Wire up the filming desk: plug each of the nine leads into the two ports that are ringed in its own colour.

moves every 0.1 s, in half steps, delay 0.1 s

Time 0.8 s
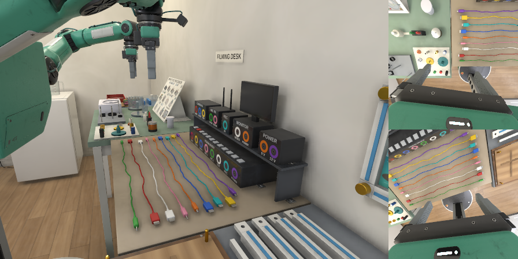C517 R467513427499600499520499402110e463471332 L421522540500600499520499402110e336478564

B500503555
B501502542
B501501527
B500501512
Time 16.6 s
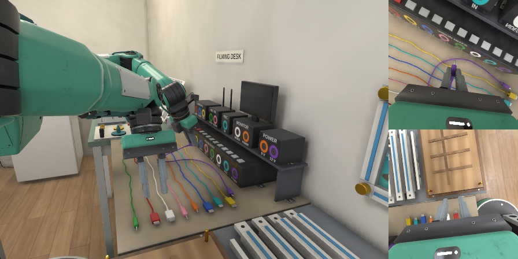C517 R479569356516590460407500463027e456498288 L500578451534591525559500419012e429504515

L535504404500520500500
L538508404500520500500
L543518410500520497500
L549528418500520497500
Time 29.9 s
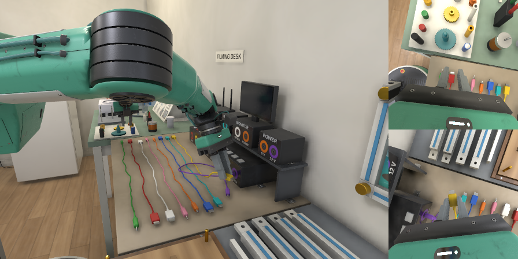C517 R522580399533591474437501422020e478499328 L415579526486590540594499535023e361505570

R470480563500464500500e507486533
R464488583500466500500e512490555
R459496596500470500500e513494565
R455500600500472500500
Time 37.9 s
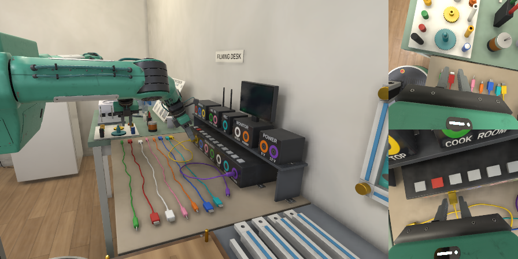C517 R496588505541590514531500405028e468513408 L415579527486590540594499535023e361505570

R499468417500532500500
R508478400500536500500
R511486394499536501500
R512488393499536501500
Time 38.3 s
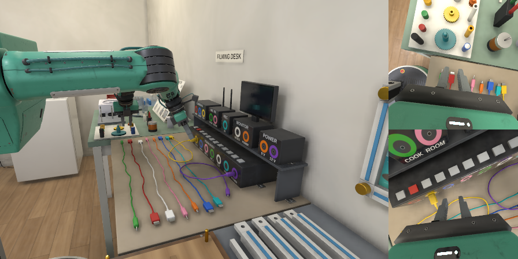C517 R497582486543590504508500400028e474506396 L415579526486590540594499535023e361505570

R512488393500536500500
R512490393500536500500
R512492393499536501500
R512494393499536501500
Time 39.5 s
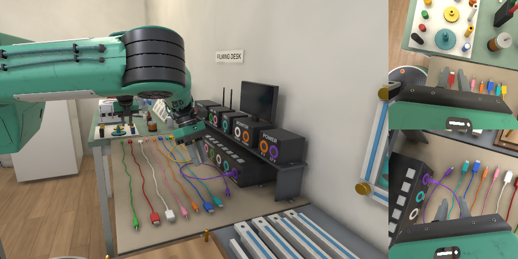C517 R505582418532591472433500426028e482501347 L415579526486590540594499535023e361505570

R511516397499536501500e489504435
R511514397500534500500
R508520408500532500500
R506528427499532499500
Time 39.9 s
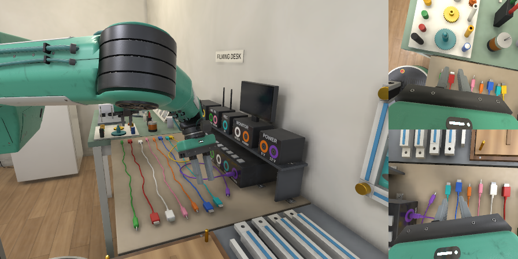C517 R508586396523591464416500446028e479503331 L415579526486590540594499535023e361505570

R503534455499526499500
R502534482500518500500
R500522494500512500500
hold
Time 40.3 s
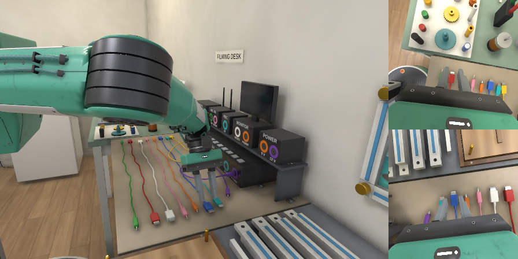C517 R509593388516590460408500462028e478507326 L415579526486590540594499535023e361505570

hold
hold
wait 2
R499500501
hold
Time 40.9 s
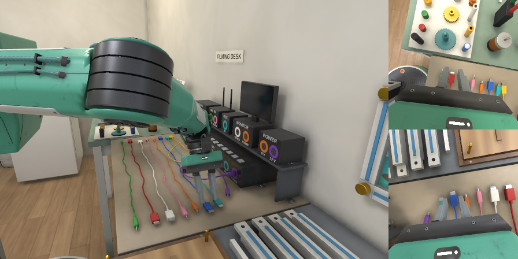C517 R509594388516590460407500463028e478507326 L415579526486590540594499535023e361505570

hold
R497500500
R497510500500504500500
R496520501501506501500
R496524501
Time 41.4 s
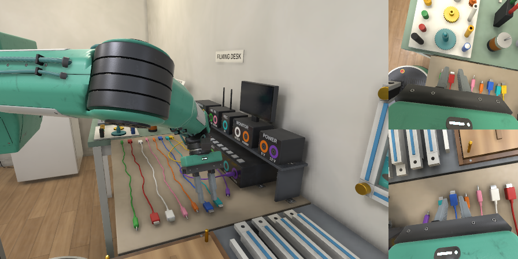C517 R509595388515590460407500464028e478508327 L415579526486590540594499535023e361505570

R497522500501502499500
R499514499
R499502499500500500500
hold
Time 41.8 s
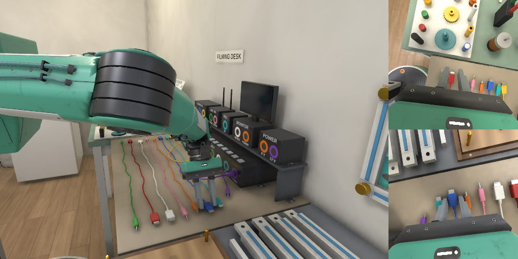C517 R508599388515591460406500466028e479511328 L415579526486590540594499535023e361505570

R499502499
R499502499500500500472
hold
hold
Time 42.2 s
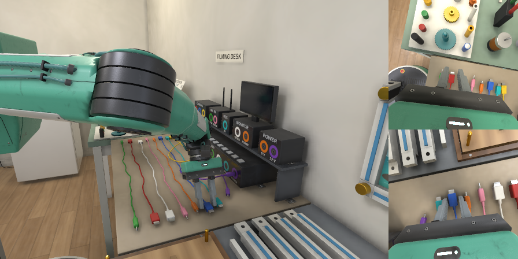C517 R508599388514591460406499466020e479511328 L415579526486590540594499535023e361505570

hold
R500500497501498499500
R501484499501492499500
R500466500500486500500
R501450504500476500500
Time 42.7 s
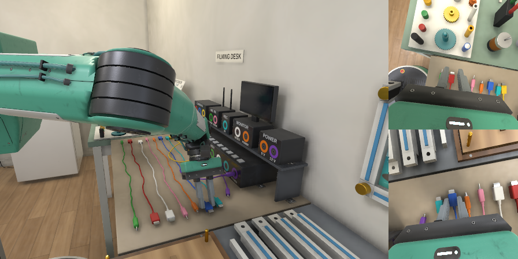C517 R509598388515591461407500463020e478510327 L415579526486590540594499535023e361505570

R506448509500470500500
R508452514500466500500e499468501
R511460517500464500500
R513462519500462500500
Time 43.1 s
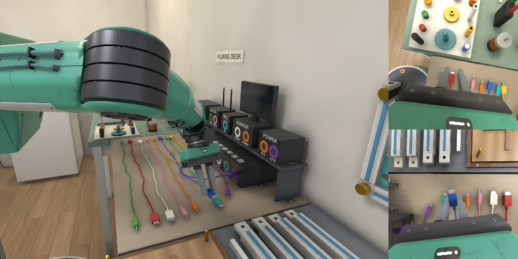C517 R510588390523591465417500445020e478504325 L415579526486590540594499535023e361505570

R511464520500462500500
R507466524499462499500
R504468533499464499500
R498472547500464500500
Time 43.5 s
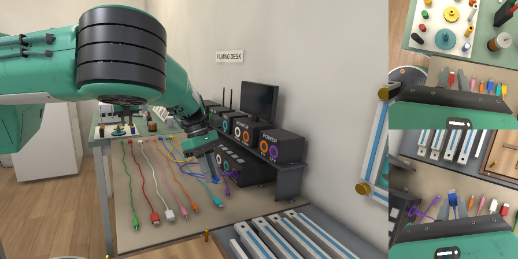C517 R513580395532591473436500423020e477499324 L415579526486590540594499535023e361505570

R491478562501464499500
R481486578501464499500
R474494590500464500500
R468498599500466500500e516498574
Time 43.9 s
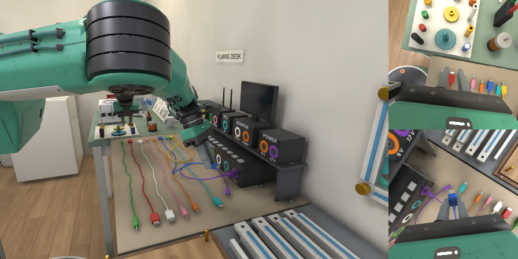C517 R511576408539590483459500409020e478497330 L415579526486590540594499535023e361505570

R465500601500468500500e513496579
R465502601500470500500
R465504601501470501500
R465502601503470500500
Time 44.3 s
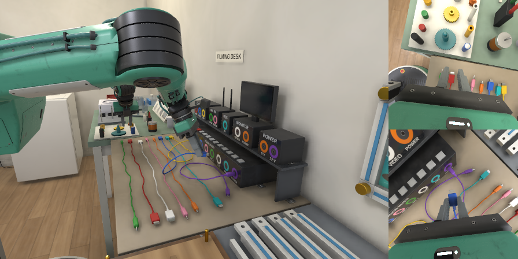C517 R504576431542591492483499401020e481496346 L415579526486590540594499535023e361505570

R465502601501468499500
R465502601501468499500
R465504601500470500500
R468508602500470500500
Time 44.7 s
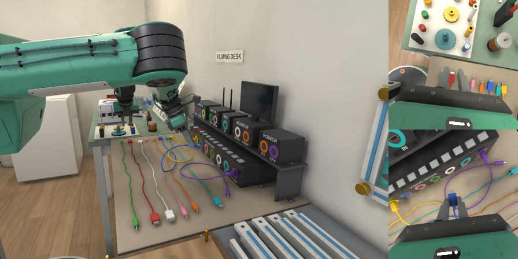C517 R496577453542591503507500400020e482498363 L415579527486590540594499535023e361505570

R475512600501472499500
R485524599503476500500
R499534593501478501500
R515542578500484500500
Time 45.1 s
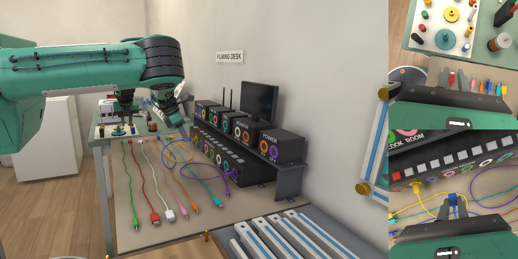C517 R491581476541591511527500404020e479502381 L415579527486590540594499535023e361505570

R528542557501490499500
R532536533
R530526513
R517512503
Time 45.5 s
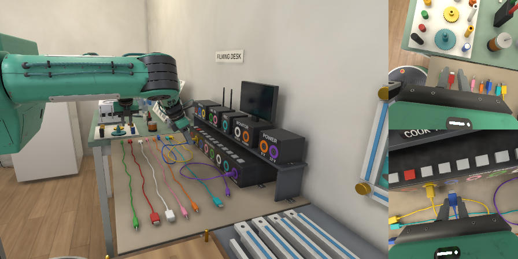C517 R496590490539591514535500406020e475510393 L415579527486590540594499535023e361505570

hold
hold
hold
hold
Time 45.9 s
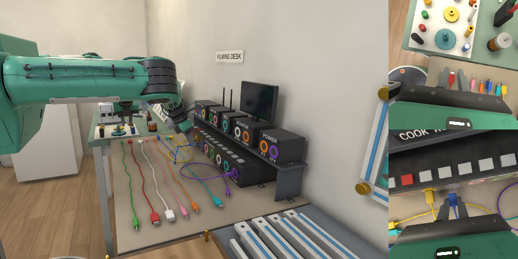C517 R498592491540591515535500406020e475512394 L415579527486590540594499535023e361505570

R500498494
hold
hold
hold
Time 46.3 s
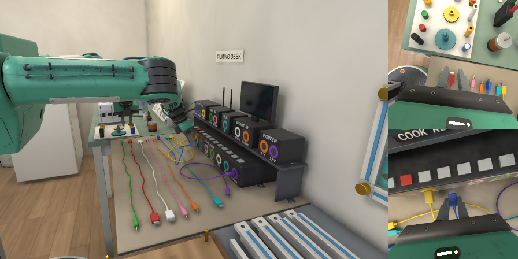C517 R498592490540591515535500406020e475512393 L415579527486590540594499535023e361505570

hold
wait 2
R500498497
R503498497500498500500
R507498499
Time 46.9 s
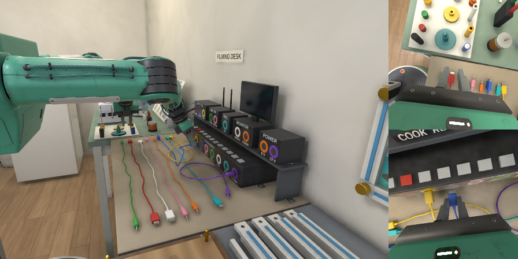C517 R498592490540591515535500406020e475512393 L415579527486590540594499535023e361505570

R510498502
R510496502
R510496502
R511498500
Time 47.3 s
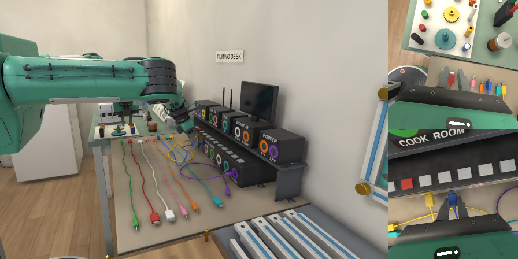C517 R500592491539591515536500407020e475512394 L415579527486590540594499535023e361505570

R513498502
R517498503
R518498504
R521498504
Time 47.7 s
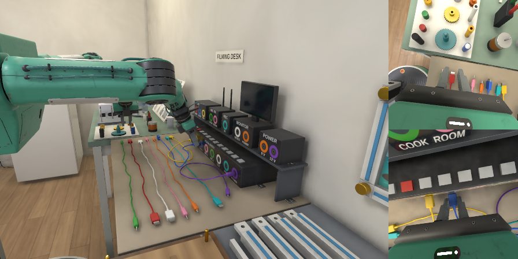C517 R501592491538591514536500407020e475513395 L415579526486590540594499535023e361505570

R525498506
R525498506
R527498507
R531498509
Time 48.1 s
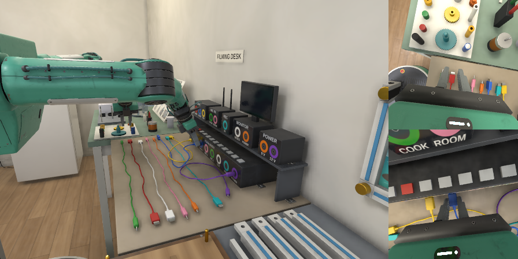C517 R502592492537592514535500406020e474513395 L415579526486590540594499535023e361505570

R503500500501500499500
R503500500501500496500
hold
hold
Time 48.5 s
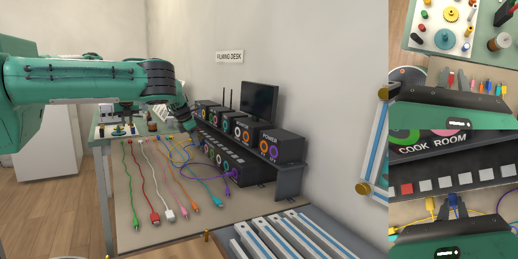C517 R502592492538592513535499406020e474513395 L415579527486590540594499535023e361505570

hold
hold
R504498499504498496500
R501498499
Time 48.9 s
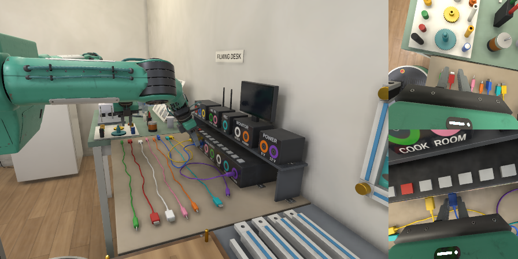C517 R502592492539591514536500407020e475513395 L415579527486590540594499535023e361505570

R501498499
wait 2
R499498499
hold
R499498499500500500500
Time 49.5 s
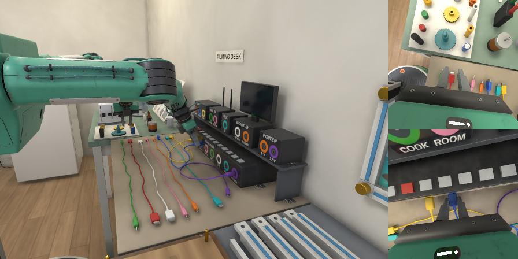C517 R502592492540591515536500407020e475513395 L415579527486590540594499535023e361505570

hold
R499498499500500500511
hold
hold
R499498496
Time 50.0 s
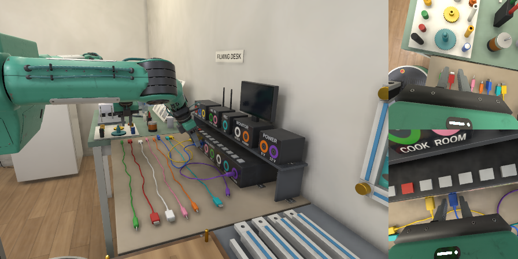C517 R502592492539591515536500407031e475513395 L415579527486590540594499535023e361505570

R497490494 L506500497
R490474493501506499500 L523506495
R486462480501514499500 L547512493
R491460456500524500500 L571520492
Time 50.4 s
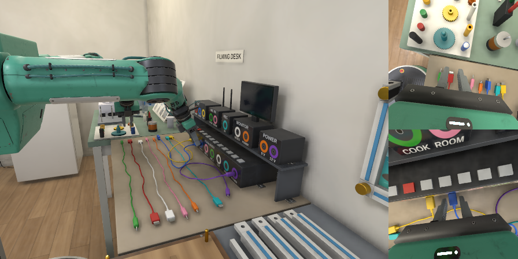C517 R501590491540590514534500406031e475511394 L417580526486590540594499535023e363505569

R499466434500530500500 L585528492500500500500
R508476419501534501500 L586538491
R514484414501536501500 L571540492
R512486412499538501500 L538540496
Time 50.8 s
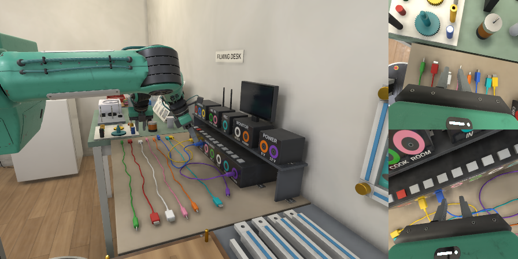C517 R501583479542590506514500401031e478505386 L434586525485590540594500535023e378508564

R511486411497536500500 L513534499499500499500e520510492
R512488412500536500500 L500518500e511502494
R514492411500536500500 Le506500497
R514494411500536500500
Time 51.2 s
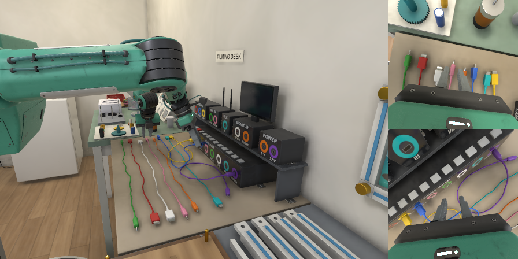C517 R504580460542590494486500401031e481502374 L440594525485591539593500536023e383510562

R512496412500536500500
R512498412499538501500
R515502412499538501500
R515504412500536500500
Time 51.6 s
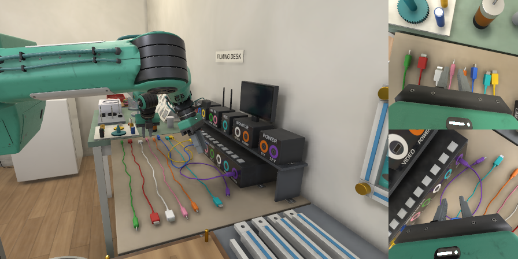C517 R508580441539591483459500409031e482501361 L440593525485591539594500535023e383510562

R512508412500536500500
R512510412500536500500
R512512412500536500500
R514514414500536500500
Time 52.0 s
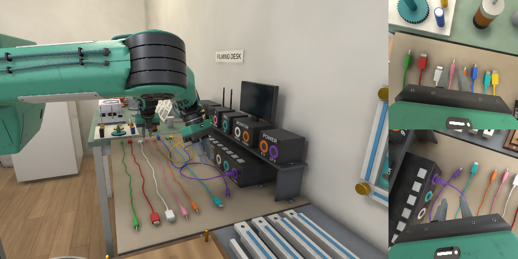C517 R511581422533591473436500423031e482503349 L440593525485591539594500535023e383510562

R514516414500536500500e495508455
R514516414500536500500e493506456
R512518418500534500500
R509526435499532501500 L499498499
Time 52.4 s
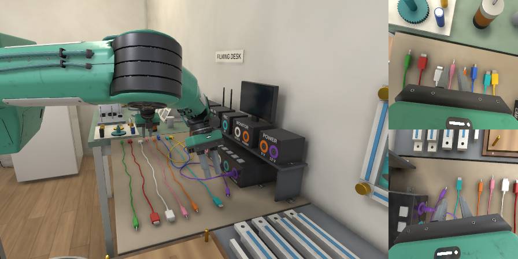C517 R514585404524591465417500444031e481504337 L440593525485591539594500535023e383510562

R505532456499528501500
R502532479499522499500
R500526492499514499500
R499512499
